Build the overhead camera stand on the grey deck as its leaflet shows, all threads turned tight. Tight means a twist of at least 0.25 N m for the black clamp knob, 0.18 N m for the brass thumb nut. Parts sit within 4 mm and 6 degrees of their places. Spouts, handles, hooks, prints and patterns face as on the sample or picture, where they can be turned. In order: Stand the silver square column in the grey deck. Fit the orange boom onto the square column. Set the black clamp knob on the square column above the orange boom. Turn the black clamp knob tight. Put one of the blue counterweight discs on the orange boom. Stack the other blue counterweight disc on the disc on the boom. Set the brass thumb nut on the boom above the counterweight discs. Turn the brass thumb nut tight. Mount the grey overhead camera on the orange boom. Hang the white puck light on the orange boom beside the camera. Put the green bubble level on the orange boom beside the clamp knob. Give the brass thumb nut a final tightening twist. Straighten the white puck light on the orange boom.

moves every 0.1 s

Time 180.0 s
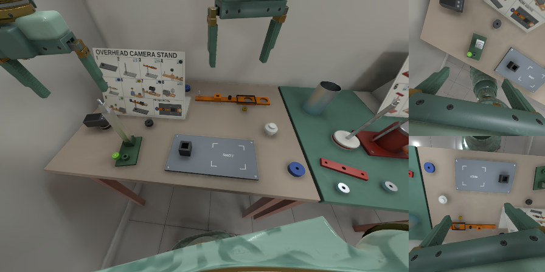C552 R518534328500600500402500482110e583494300 L427545314500600499598500519110e382505260

R500499499 L500499499
B500500504
B500498514
L500500500 B500496528
R500500500 B501495542
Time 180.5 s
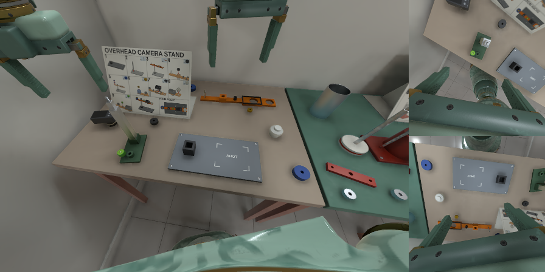C552 R518534328500600500402500482110e584494299 L427545314500600499598500519110e383505261

B501493553
B501492563
B501491569
B501491574
B501491575
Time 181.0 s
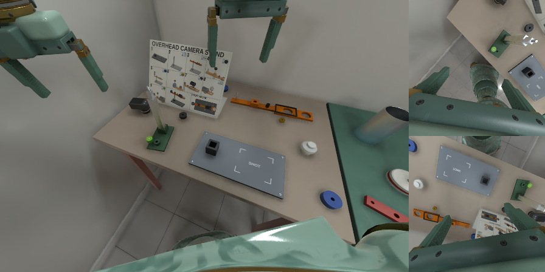C552 R518534329500600500402500482110e585494298 L427545314500600499598500519110e383505263

B501491574
B501491569
B501492561
B501493552
B500495540
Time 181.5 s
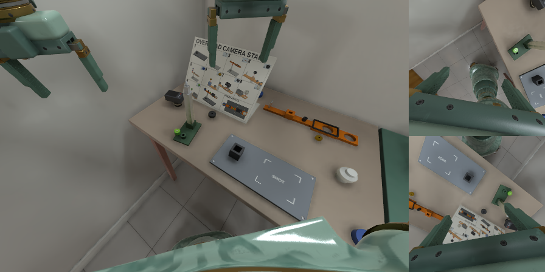C552 R518534329500600500402500482110e584494299 L427545314500600499598500519110e383505261

B500497527
B500499512
hold
hold
R494504504500503500460 B500500500
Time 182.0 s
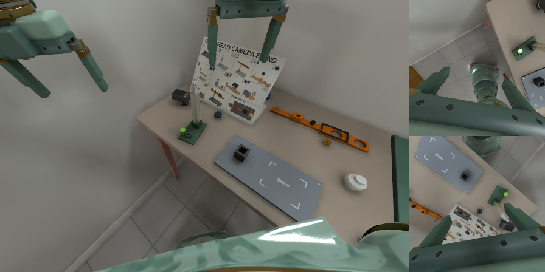C552 R517534329500600500402500482105e583494300 L427545314500600499598500519110e382505260

R487508510500507500460
R477515519500513500460
R470519525500519500475
R467522529500524500500
R465523530501527500500
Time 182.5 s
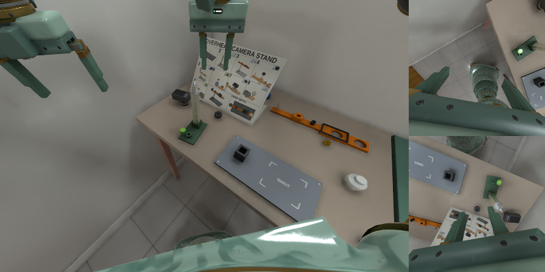C552 R503544341500600499401500515045e569498306 L427545314500600499598500519110e382505260

R465523529501526500500
R468521526501522500500
R476516520501516500500
R484510514501509501500
R492505507501504501500
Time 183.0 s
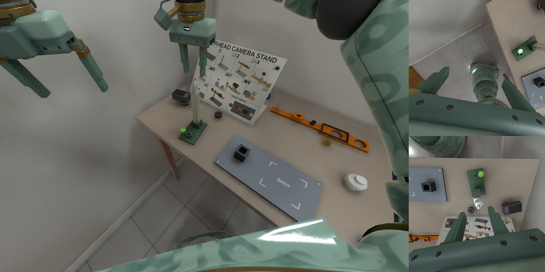C552 R490553352500600499410500543045e550506310 L427545314500600499598500519110e382505260

hold
hold
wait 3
R501498499
hold
R500499499
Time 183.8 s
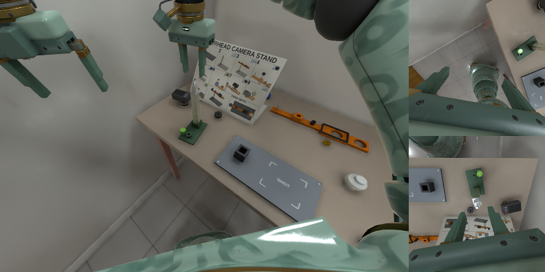C552 R490552352500600500410500544045e549506310 L427545314500600499598500519110e382505260

hold
hold
R500506499
R500514499
R501522499
R500526500
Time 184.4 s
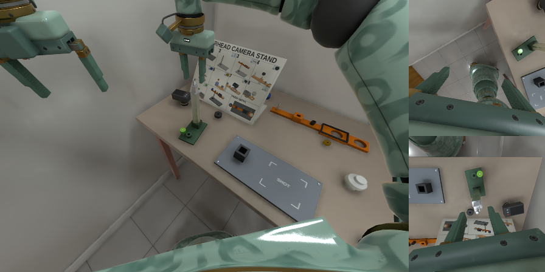C552 R490560352500600500410500544045e550509312 L427545314500600499598500519110e382505260

R500528499
R500528499500501500500
R500528499
R500526499
R500520499501500500500
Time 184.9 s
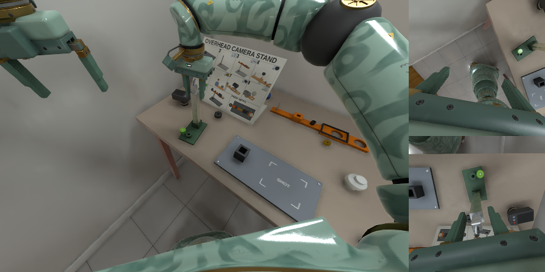C552 R490574352500600500411500545045e552517314 L427545314500600499598500519110e382505260

R501513499
R501506499
hold
hold
R500499500500500500460
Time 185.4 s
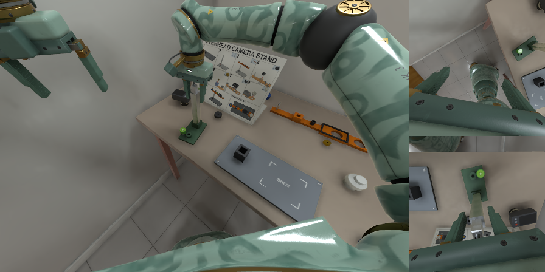C552 R490577352500600500410500545040e553519315 L427545314500600499598500519110e382505260

R500499500500500500460
R500499499500500500476
hold
hold
hold
R500491500
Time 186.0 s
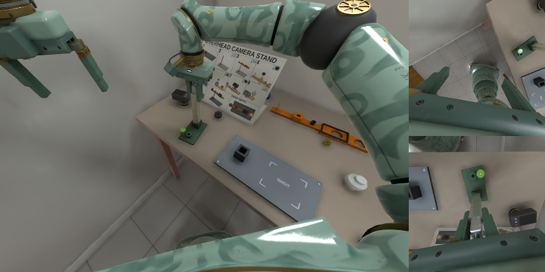C552 R490577352500600500410500545023e553519315 L427545314500600499598500519110e382505260

R500482500
R500472499
R501467498500501500500
R505469494500507500500
R511476489500514500500
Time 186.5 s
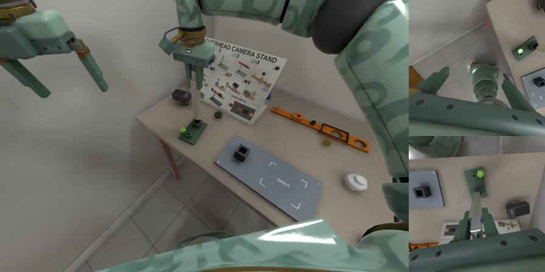C552 R491563350500600500414500551023e553511313 L427545314500600499598500519110e383505260

R521483482500523500500
R528488476500530500500
R530493472500535500500e540501498
R531496471500538500500
R530499472499538500500
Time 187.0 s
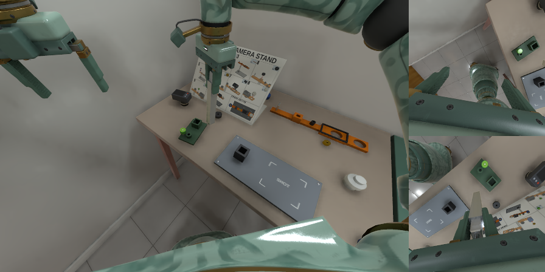C552 R506559338500600501458499591023e572510311 L427545314500600499598500519110e382505260

R528501473499538500500
R528501473499539500500
R528502472499539499500
R529503471499538499500
R530504471500537500500
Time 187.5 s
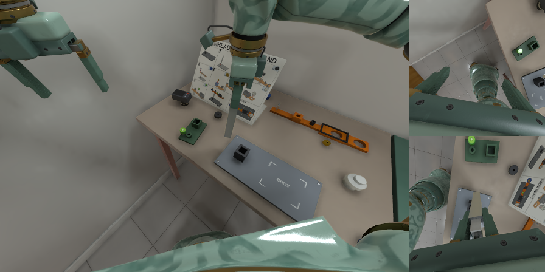C552 R521560323500600500527500596023e589513307 L427545314500600499598500519110e382505260

R529505472500534500500
R527506473499529500500
R521505479499521499500
R514504485500513499500
R507502492500506500500
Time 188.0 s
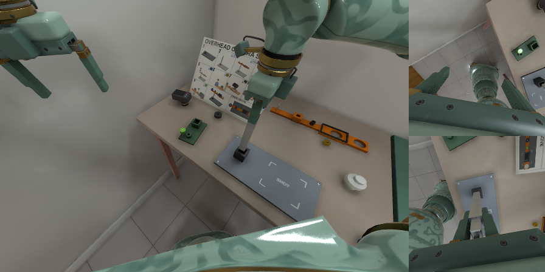C552 R532563313500600500562499578023e603518301 L427545314500600499598500519110e382505260

hold
hold
hold
R500503500499500500500
R501507501499501500500
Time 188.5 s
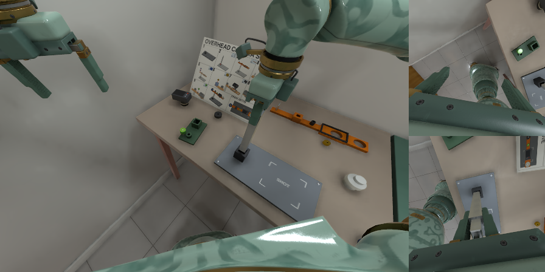C552 R533564313500600499563501578023e604519301 L427545314500600499598500519110e382505260

R501508501
R500507500
R500505499
R500504499
R500502500
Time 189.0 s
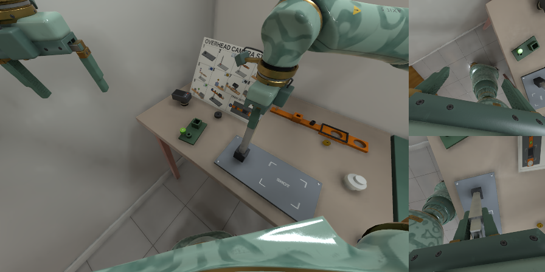C552 R533568313500600499563501577023e604521301 L427545314500600499598500519110e382505260

hold
R500499499
R500499499
R500500499
R500504499
R500509499
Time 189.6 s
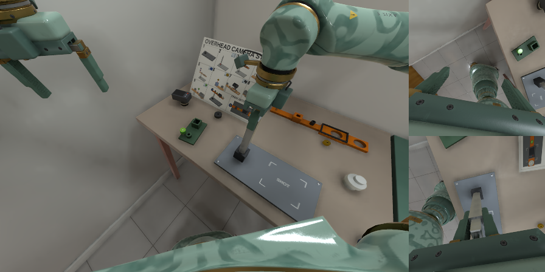C552 R533570313500600499563500577023e604522301 L427545314500600499598500519110e382505260

R500513500
R500515500
R501512499
R501509499
R500506499
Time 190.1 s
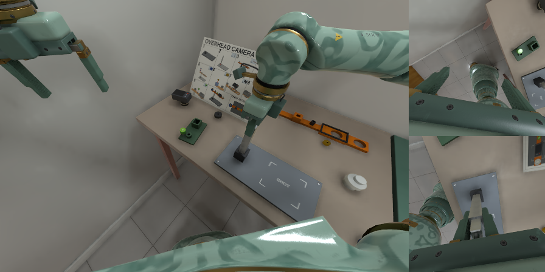C552 R533577313500600499564501577023e605525301 L427545314500600499598500519110e382505260

R500505499
hold
hold
hold
R500501500500500500532
R500500500
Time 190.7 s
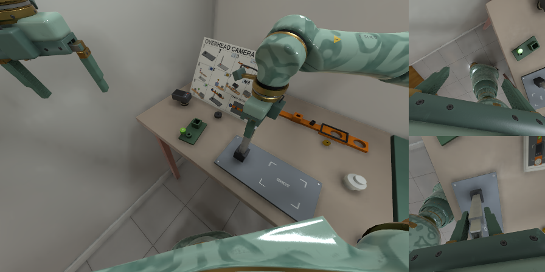C552 R533577313500600500564500577047e605526301 L427545314500600499598500519110e382506260

R500499500
R500497499
R500490499
R500482499
R500472500
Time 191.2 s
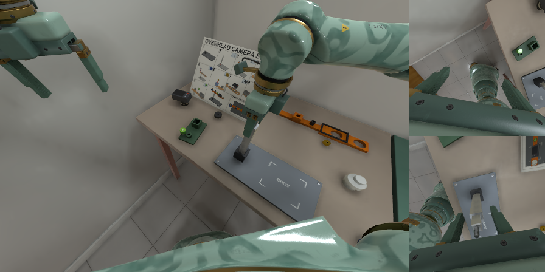C552 R533572313500600500564500577055e604524301 L427545314500600499598500519110e382505260

R500466500
R500463500
R501465501
R507471503
R515479507
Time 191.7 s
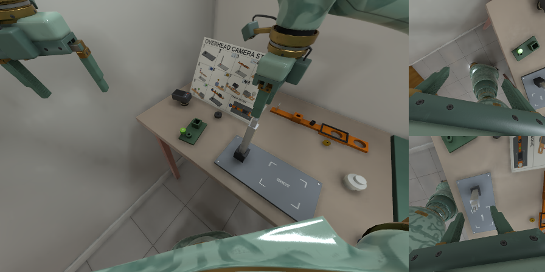C552 R535554314500600500563500577055e604515299 L427545314500600499598500519110e382505260

R528489514
R540498519500499500500
R546507522
R547513523500499499500
R545518523500499499500
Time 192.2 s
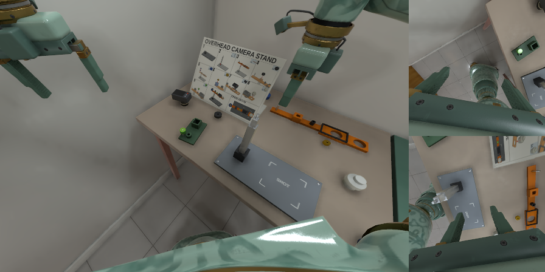C552 R556556325500600499562501578055e616517289 L427545314500600499598500519110e382506260

R544522522
R543527521
R541529520500499500500
R539531520
R539532521501499499500
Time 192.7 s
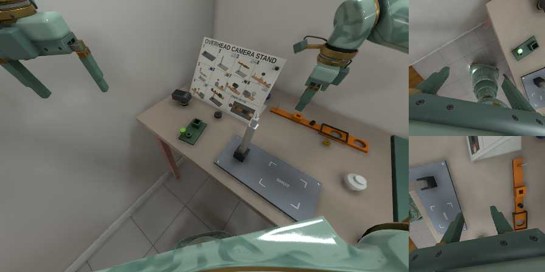C552 R578571337499600498561502579055e623525281 L427545314500600499598500519110e382505260

R539533521501499499500
R539532520
R539532519501499499500
R539532520
R539533520
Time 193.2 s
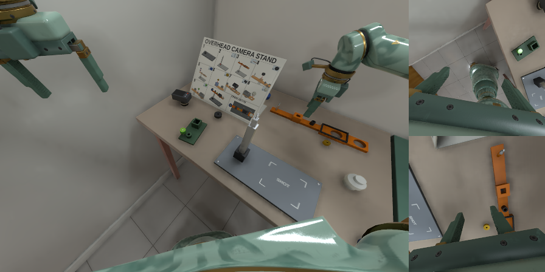C552 R599588348500600499560501580055e625531280 L427545314500600499598500519110e382505260

R538532520
R536530519501499500500
R532527517
R525521513
R516514509501500499500
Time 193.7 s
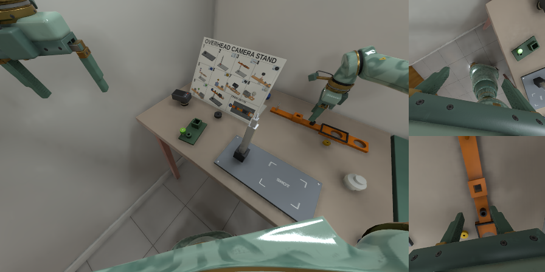C552 R616602356499600499559501580055e622535284 L427545314500600499598500519110e382505260

R507506505
hold
hold
hold
R501507500
R502514500
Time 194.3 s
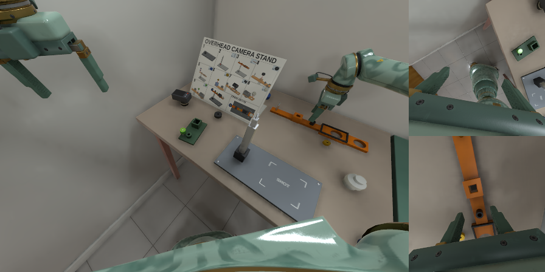C552 R617604357500600500559500581055e621536286 L427545314500600499598500519110e382505260

R502521499
R502524500501501500500
R501520500
R501513500
R500506499
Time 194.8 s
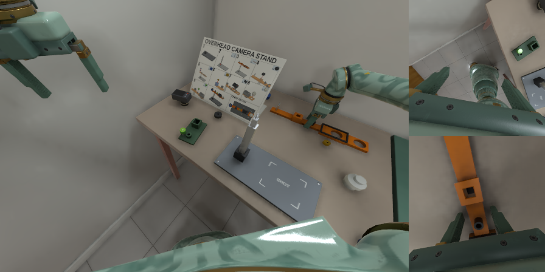C552 R618615357500600500560500580055e620540287 L427545314500600499598500519110e382505260

R500502499
hold
hold
R500499500500500500460
R500499499500500500460
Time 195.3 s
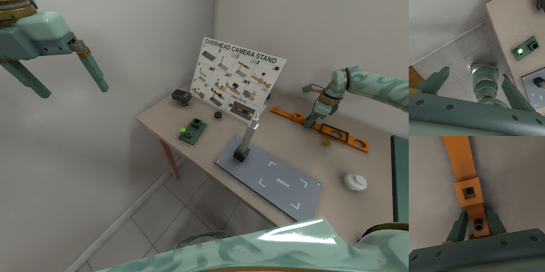C552 R618615357500600500560500580033e620541287 L427545314500600499598500519110e382505260

R500499499500500500460
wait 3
R500490500
R500479500e502487499
R499462500e504483496
R498448498
